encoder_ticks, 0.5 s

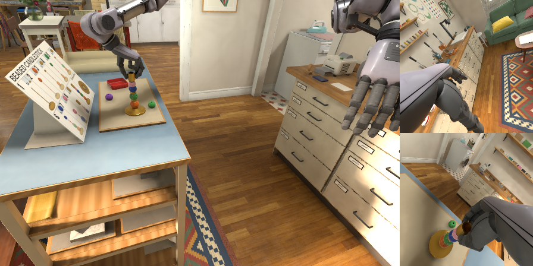R joints 40 8 34 21 -108 -158, 458 -332 183, 0 0 -100, -87 49 0, 23, tips 15 27 124, 22 66 125, 5 64 124, -12 42 56, -28 40 51. L joints 22 22 85 23 -70 -2, 593 424 333, 0 0 -100, -100 0 0, 96, tips 15 12 123, 26 -105 124, 5 -106 125, -16 -106 122, -40 -102 103. Torso joints 786. Base. Camera 1092 346 542, -72 -38 -58, -51 86 6
2498,2141,2439,2281,814,255,23,15,27,124,22,66,125,5,64,124,-12,42,56,-28,40,51,2298,2303,3012,2311,1250,2023,96,15,12,123,26,-105,124,5,-106,125,-16,-106,122,-40,-102,103,786,0,0,2048

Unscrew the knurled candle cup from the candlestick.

2333,2246,2726,2618,908,785,29,16,24,125,22,71,125,5,69,124,-12,42,56,-27,39,51,2298,2304,3012,2311,1250,2023,96,15,12,123,26,-105,124,5,-106,125,-16,-106,122,-40,-102,103,786,0,0,2048
